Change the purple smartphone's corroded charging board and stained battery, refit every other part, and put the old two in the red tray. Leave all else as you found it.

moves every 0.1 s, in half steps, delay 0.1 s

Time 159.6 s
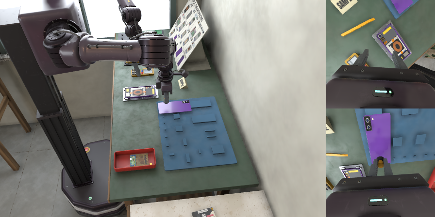C547 R495724472500600497509497400016e486614412 L465719521519591463433485428072e423617600

L472482554480562475500e394514537
L472482551479560473519e411510523
L472482554479560473500
L470482551481558476500
L482488529489536486500
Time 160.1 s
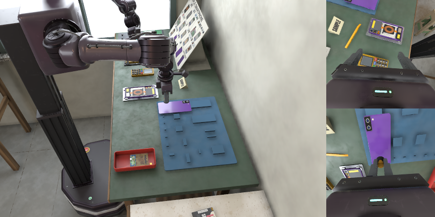C547 R495724472500600497509497400016e486614412 L458714536511577437402497479105e393621610

L495496508
hold
hold
R496498498
hold
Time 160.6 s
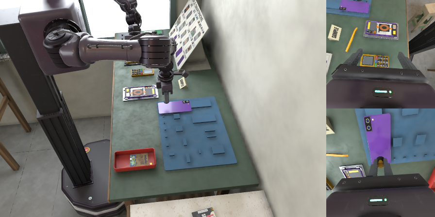C547 R495724472500600497509497400016e486614412 L457713539507574433401500489105e391621611

L498500497
hold
hold
L498498497
L498498497500502500500
hold
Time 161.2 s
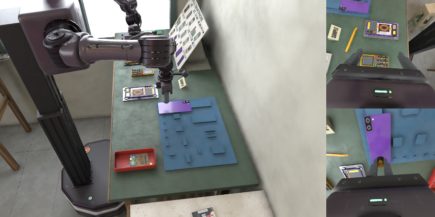C547 R495724472500600497509497400016e486614412 L457713538507574433401500490105e391621611

R496510498 L499498498500500500500
R492528495
R491536496
R493534497
R496528498 L498500497
